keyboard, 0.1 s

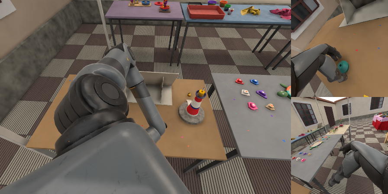R 503 404 -161, 7 67 74, 100 -6 -4, 96, tips 17 -13 122, 29 106 124, 6 107 125, -18 107 121. L -51 750 293, 1 100 1, 76 0 -65, 58, tips 17 -9 123, 27 -84 125, 6 -84 124, -13 -40 66. Base. Head 56 52. Camera 778, 0 79 62, 100 0 0

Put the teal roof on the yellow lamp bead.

L> f3 x5 thumb 0 -1 0 middle 0 1 0
